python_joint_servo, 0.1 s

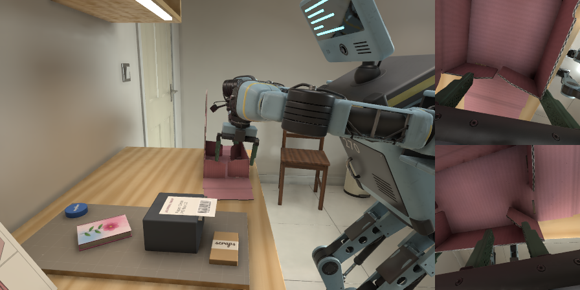R joints 124 52 -85 106 101 -92 57, 493 -235 940, -4 14 -99, -4 -99 -14, 47. L joints 129 4 -94 83 92 -86 -13, 518 -51 922, 12 -1 -99, -99 3 -12, 110. Torso joints 356. Base. Camera 626 797 1228, -6 -96 -29, -100 5 1
right.servo_j([2.168, 0.901, -1.476, 1.846, 1.763, -1.611, 0.997])
right.gripper.move(0.047)
left.servo_j([2.257, 0.073, -1.637, 1.452, 1.609, -1.499, -0.224])
left.gripper.move(0.110)
torso.move(0.356)
base.move(0.000, 0.000, 0.000)

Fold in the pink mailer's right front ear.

right.servo_j([2.198, 0.941, -1.474, 1.897, 1.652, -1.606, 1.002])
right.gripper.move(0.054)
left.servo_j([2.243, 0.067, -1.642, 1.432, 1.622, -1.505, -0.238])
